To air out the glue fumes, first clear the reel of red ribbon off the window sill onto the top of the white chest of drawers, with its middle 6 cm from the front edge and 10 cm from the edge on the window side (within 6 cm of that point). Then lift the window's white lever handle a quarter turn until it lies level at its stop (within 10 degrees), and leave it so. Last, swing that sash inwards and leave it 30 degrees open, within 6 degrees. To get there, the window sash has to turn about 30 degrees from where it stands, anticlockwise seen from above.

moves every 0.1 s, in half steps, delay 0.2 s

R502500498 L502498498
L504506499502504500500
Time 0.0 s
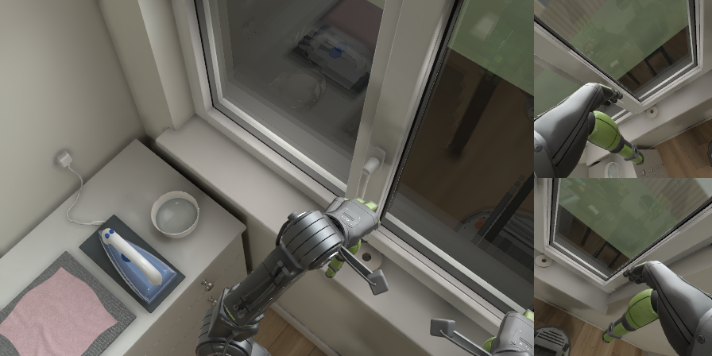C561 R583737304500600500565500576096t515488623i521606624m504606625r487607622l472604602e593743239 L533736346501600500435501424096t515512623i521394624m504394625r487393622l472396602e479750311

L507516503504508499500
R502498498 L507530509506514501500
L510544515510520500500
L513558520512526500500
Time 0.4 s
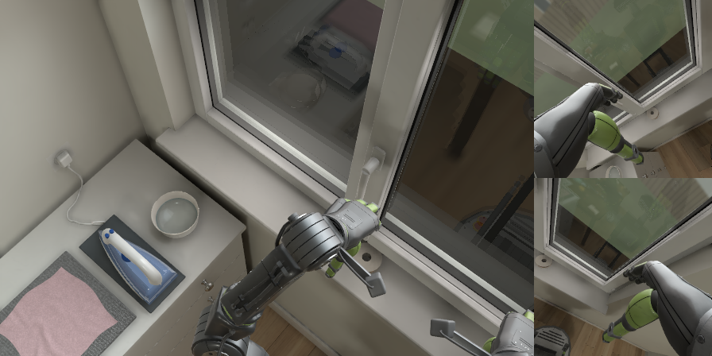C561 R583737304500600500565500576096t515488623i521606624m504606625r487607622l472604602e593743239 L534739347501600502432502427096t515512623i521394624m504394625r487393622l472396602e477752312

L516568522514530500500
L518574524516534500500
L518576524516534500500
L518576524516534500500
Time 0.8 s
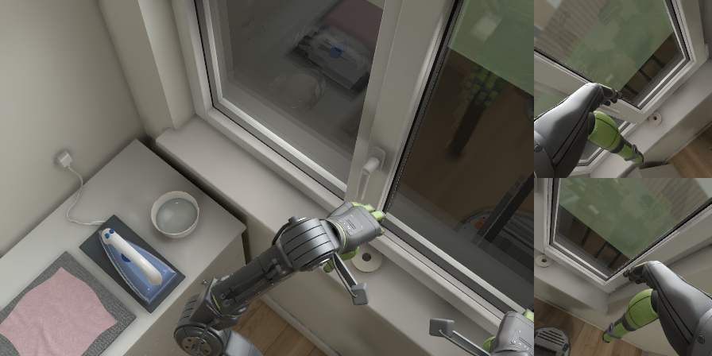C561 R583737304500600500565500576096t515488623i521606624m504606625r487607622l472604602e592743239 L536752352502599512419508443096t515512623i521394624m504394625r487393622l472396602e469760319

L518576524516534500500
L516576524514534500500
L516576524514534500500
L516576524516534500500
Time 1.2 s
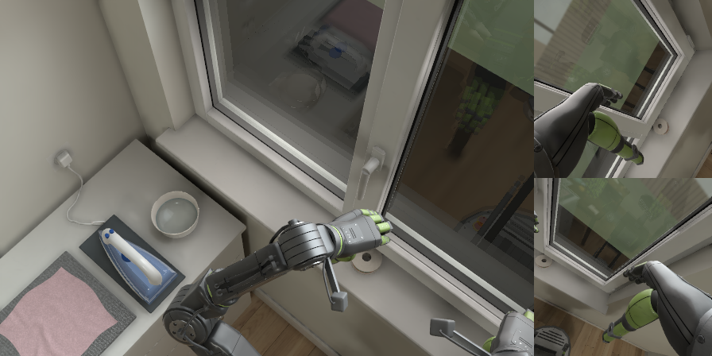C561 R583737304500600500565500576096t515488623i521606624m504606625r487607622l472604602e593743239 L539767357506597522408514463096t515512623i521394624m504394625r487393622l472396602e461774328

L516576524516534500500
L516576524516534500500
L514574524516534500500
L514574524516534500500
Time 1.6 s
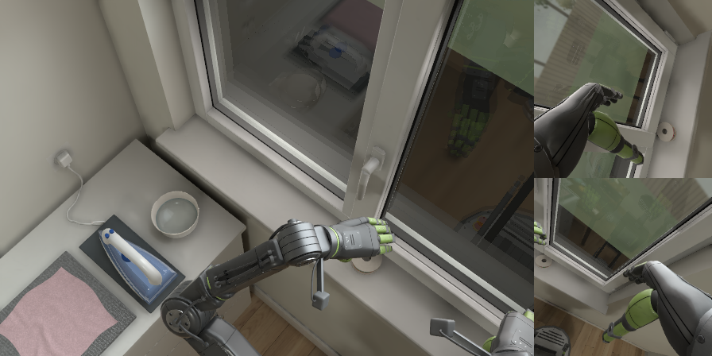C561 R583737304500600500565500576096t515488623i521606624m504606625r487607622l472604602e593743239 L543785364514594532402517493096t515512623i521394624m504394625r487393622l472396602e457789335

L516576524514534500500
L516576524516534500500
L514576526516534500500
L514576526516534500500
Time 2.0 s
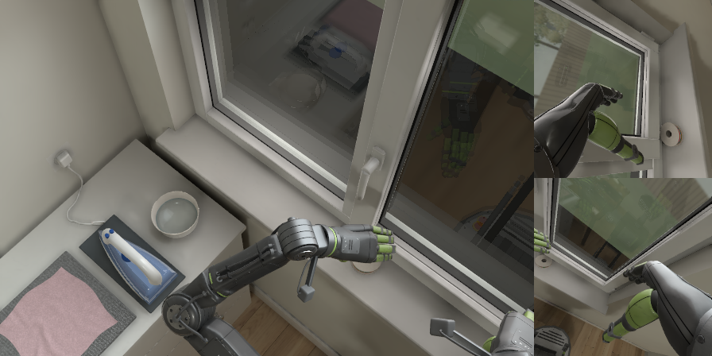C561 R583737304500600500565500576096t515488623i521606624m504606625r487607622l472604602e593743238 L546802370523590538403516519096t515512623i521394624m504394625r487393622l472396602e455802338

L514576524516534500500
L514574524516534500500
L514574526516534500500
L512574526516534502500
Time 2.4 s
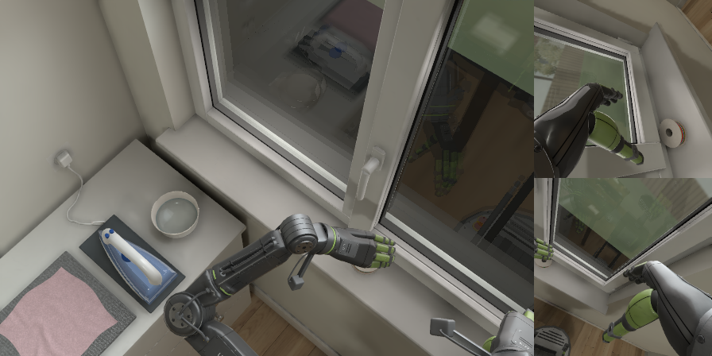C561 R583737305500600500565500576096t515488623i521606624m504606625r487607622l472604602e593743238 L549817376531585541410513542096t515512623i521394624m504394625r487393622l472396602e454811339

L512576526518534501500
L512570524516532500500
L511560521514528498500
L508546515512522500500
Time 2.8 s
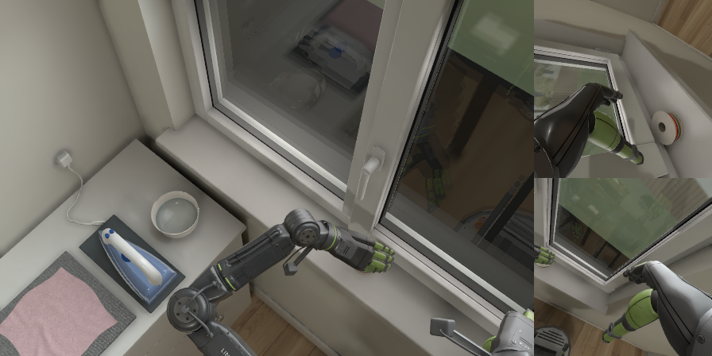C561 R583737304500600500565500576096t515488623i521606624m504606625r487607622l472604602e593743238 L552835383543580542425505566096t515512623i521394624m504394625r487393622l472396602e455812340

L508534511508516501500
L505518505506510499500
hold
L500498498500500500500
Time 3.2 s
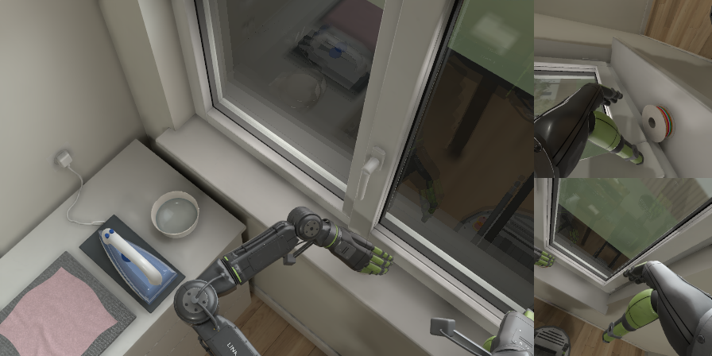C561 R583737305500600500565500576096t515488623i521606624m504606625r487607622l472604602e593743238 L554845387549577541436500577096t515512623i521394624m504394625r487393622l472396602e458808343

hold
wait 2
L501496496
hold
L501494496
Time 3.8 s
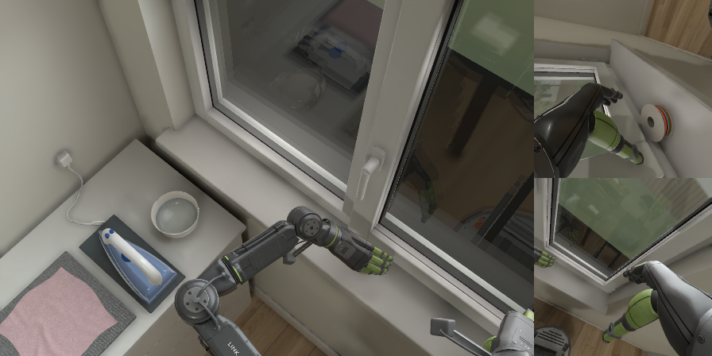C561 R583737305500600500565500576096t515488623i521606624m504606625r487607622l472604602e593743238 L554845387550577541436500577096t515512623i521394624m504394625r487393622l472396602e458808343

L501496496
hold
hold
L504512501
L507528505
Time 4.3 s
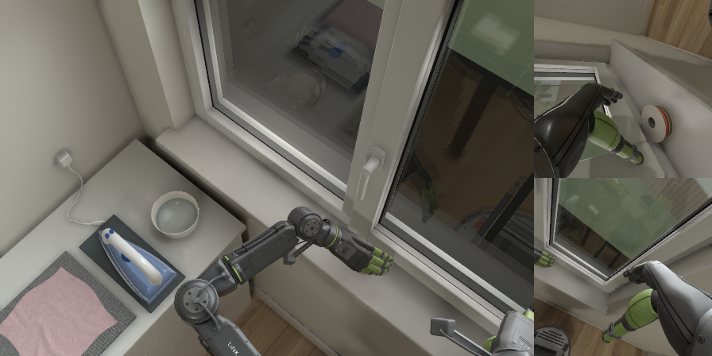C561 R583737305500600500565500576096t515488623i521606624m504606625r487607622l472604602e593743238 L554845386550577541436500577096t515512623i521394624m504394625r487393622l472396602e458808343

L509546509e509502509
L512556510e514502512
L509556509e514504512
L505550505t500495501i500505501m500506500r500506500l500504502
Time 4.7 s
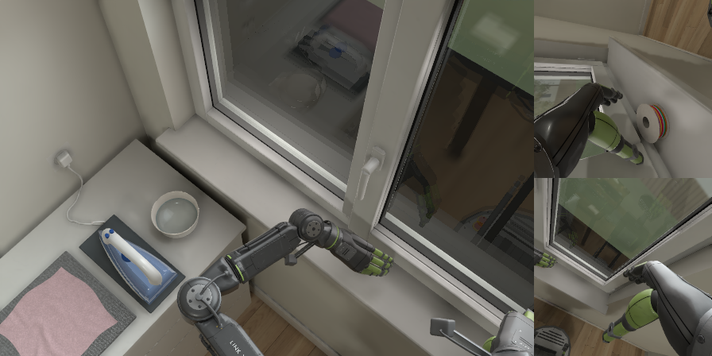C561 R583737304500600500565500576096t515488623i521606624m504606625r487607622l472604602e593743238 L555851388550577541436500577096t515512623i521394624m504394625r487393622l472396602e460808344

L502536502t500489501i500512501m500512500r500512500l500509505
L502522498t500488501i500514501m500512500r500512500
L501508496t500487500i500511500m500512500r500512500l501506503
L499500496t500497500i500501500m500501500r500506500l501505502
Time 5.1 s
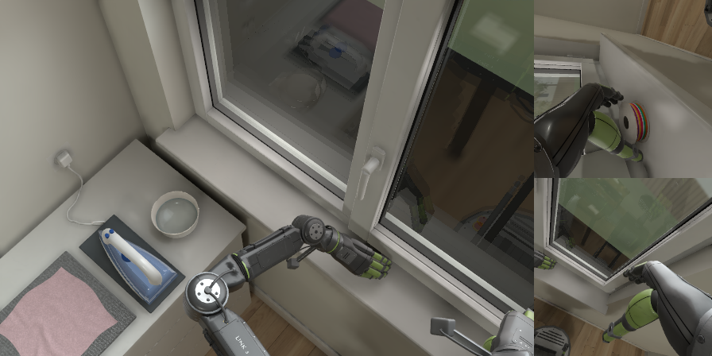C561 R583737305500600500565500576096t515488623i521606624m504606625r487607622l472604602e593743239 L557862390550577541436500577091t515506624i521401626m504400625r488400622l472400605e462808346

Lt500493501i500502500m500501500r500504500l500505502
Lt500487501i500506501m500501500l500503501
Lt500486501i500507501m500503500
Lt501486500i500510501m500505500r500502500l500502500
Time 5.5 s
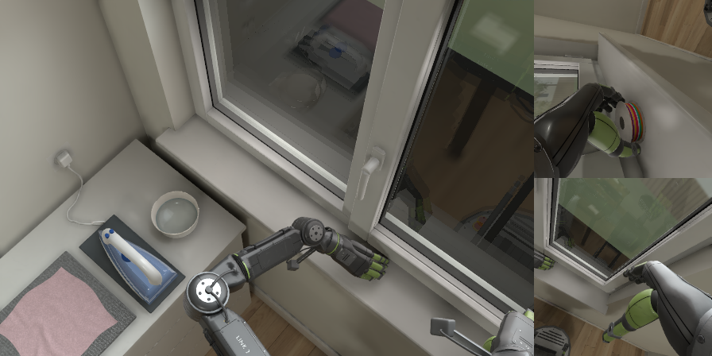C561 R583737305500600500565500576096t515488623i521606624m504606625r487607622l472604602e593743239 L557863390550577541436500577077t515499624i521407625m504407625r488410622l472408608e462808346

Lt501487500
L499498492
L494496489
L487494484
L484492478
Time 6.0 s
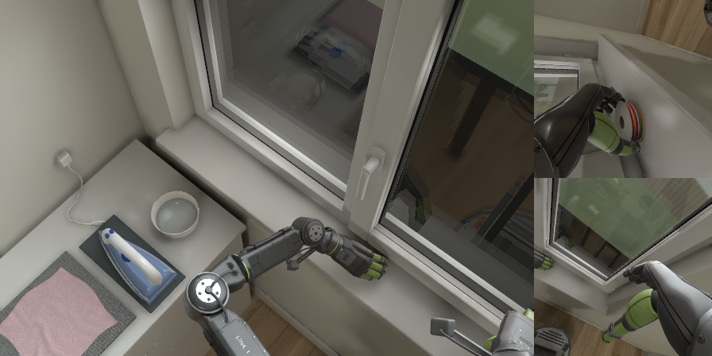C561 R583737305500600500565500576096t515488623i521606624m504606625r487607622l472604602e593743239 L557863389550577541436500577074t515497625i521408626m504408625r488413622l472411609e462809346

L484482476
L483470480
L474462488500494502500
L463462496500488502500
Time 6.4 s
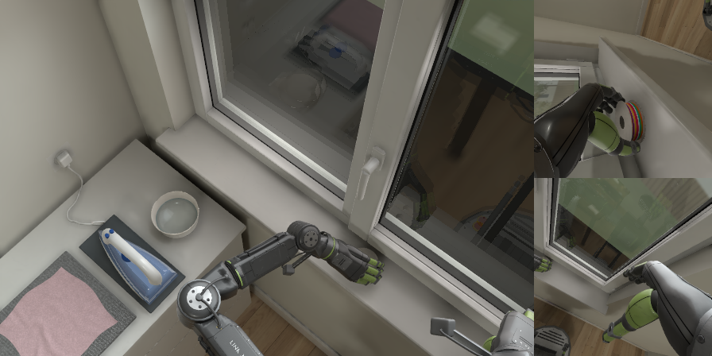C561 R583737305500600500565500576096t515488623i521606624m504606625r487607622l472604602e593743239 L554862386550577541436500577074t515497625i521408626m504408625r488413622l472411609e457813343

L444470507500480500500
L427478515500474500500
L412488520500468500500e471586446
L402496523500464500500e477574445
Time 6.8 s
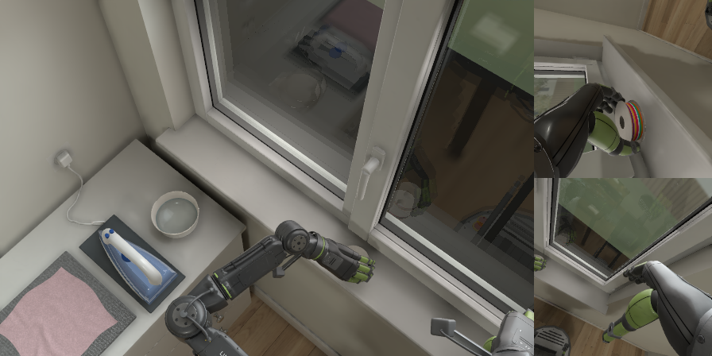C561 R583737304500600500565500576096t515488623i521606624m504606625r487607622l472604602e593743239 L545854385546577545430500571074t515497625i521408626m504408625r488413622l472411609e451824337

L399500526500460502500e481564444
L399500526500460502500e486554450
L399498528500462502500e489542455
L397500528500462502500e489532457
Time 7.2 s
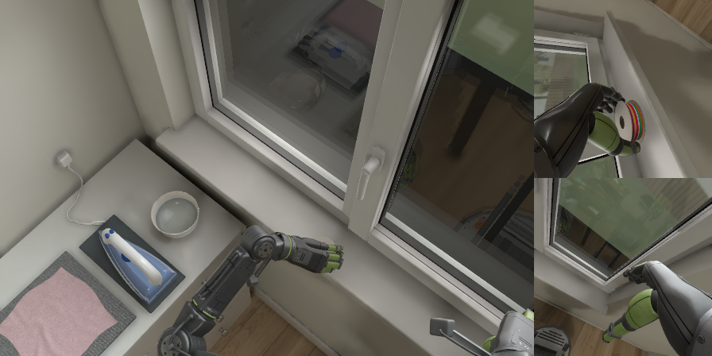C561 R583737305500600500565500576096t515488623i521606624m504606625r487607622l472604602e593743238 L527853390535576554416500554074t515497625i521408626m504408625r488413622l472411609e446841325

L399498530500462502500e493524465
L399498530500460500500e493518469
L399498530500460500500e494514473
L399500528500462502500e495508479
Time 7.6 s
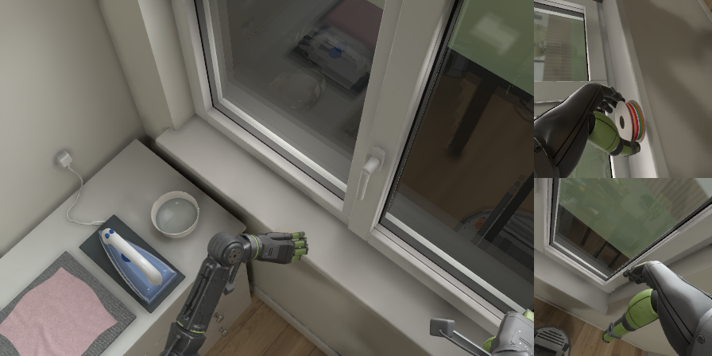C561 R583737304500600500565500576096t515488623i521606624m504606625r487607622l472604602e593743238 L501854397516577562403500525074t515497625i521408626m504408625r488413622l472411609e444848316

L399498528500462502500e496504484
L401498529500462502500e496502488
L405502529502462502500e497500492
L411508528502462502500
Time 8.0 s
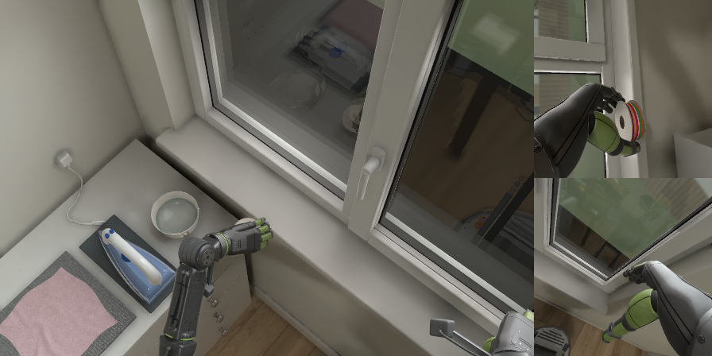C561 R583737304500600500565500576096t515488623i521606624m504606625r487607622l472604602e593743238 L477854404498577564400500496074t515497625i521408626m504408625r488413622l472411609e443850311

L427522525500460502500
L447538522500460502500
L472560518500462502500
L492578515500464500500
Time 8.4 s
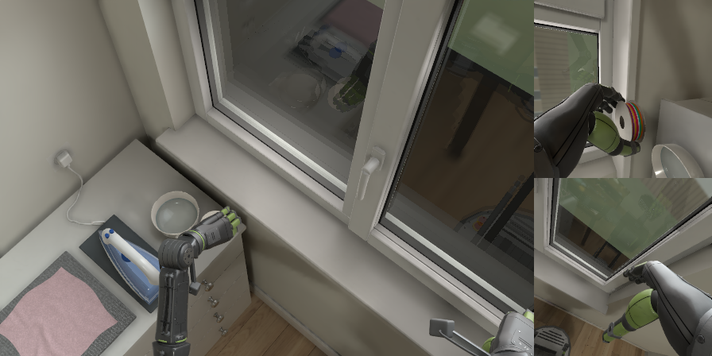C561 R583737304500600500565500576096t515488623i521606624m504606625r487607622l472604602e593743238 L459855409482576562404500471074t515497625i521408626m504408625r488413622l472411609e443851309

L506586515502468500500
L511586517502474502500
L511580521500484502500
L508574523500490500500e511514508
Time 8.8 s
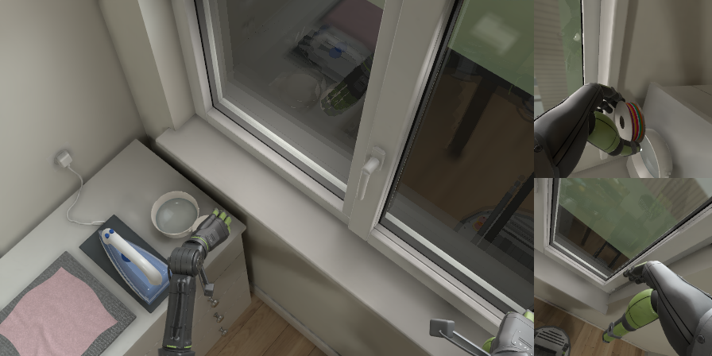C561 R583737304500600500565500576096t515488623i521606624m504606625r487607622l472604602e593743238 L452870413465577554416500446074t515497625i521408626m504408625r488413622l472411609e444856306

L505564521
L505556519
L504546514
L503534508
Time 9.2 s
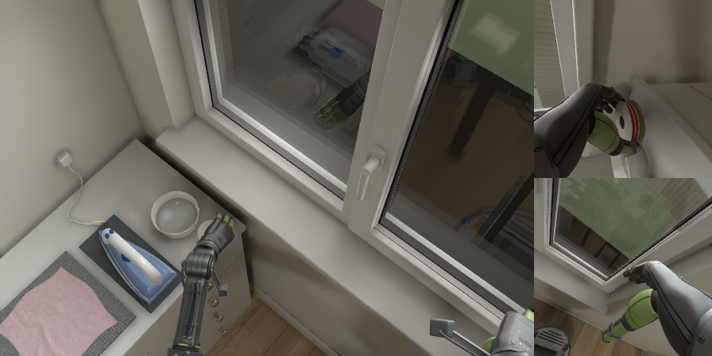C561 R583737304500600500565500576096t515488623i521606624m504606625r487607622l472604602e593743238 L453889418459577549423500436074t515497625i521408626m504408625r488413622l472411609e447860307

L503522504
R504500497 L502510502
hold
hold
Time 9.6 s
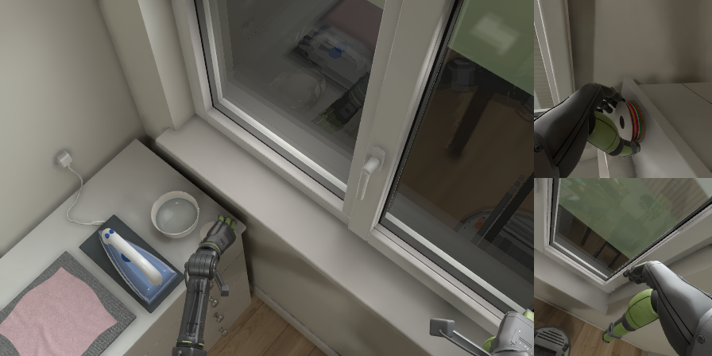C561 R583737304500600500565500576096t515488623i521606624m504606625r487607622l472604602e593743238 L454897421459577550423500436074t515497625i521408626m504408625r488413622l472411609e449862309

hold
hold
Lt500487500i499509500m501504500
R507500495 Lt500494500i499505500m500502500
R513504490 Lt501500500i501500500m499500500
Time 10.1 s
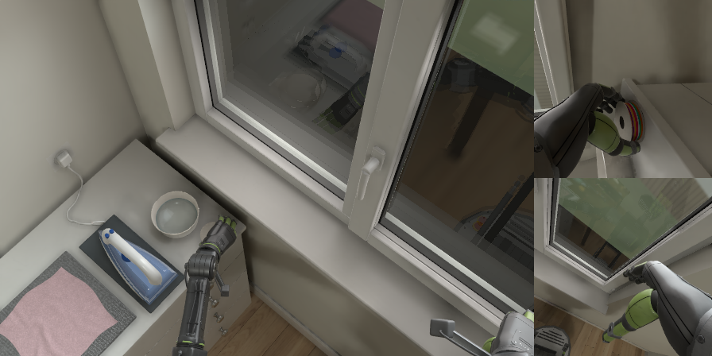C561 R583737304500600500565500576096t515488623i521606624m504606625r487607622l472604602e593743238 L454898421459577550423500436074t515497625i521408626m504408625r488413622l472411609e449862309

R523508480 L502496498t500502500i501498500m500498500r500498500l500498500
R534510470 L502494498t500504500i500496500m500495500r500495500
R541514465 L502488498t500509500i500494501m501491500r500488500l501491497
R547516460 L501480496t500508500r500489500l500489495
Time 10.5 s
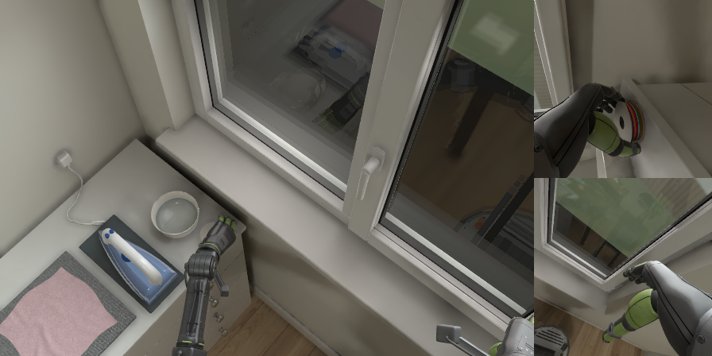C561 R586738302500600500565500576096t515488623i521606624m504606625r487607622l472604602e597742235 L453898421459577550423500436078t516499625i522406625m504406625r488412622l472409609e449862309

R550518458 L500468488502502500500i500497500m500496500r500491500
R552518456 L499454480502504502500
R552518456 L499440466504508501500i500498499l500499500
R552518456e543508451 L501428451504510501500
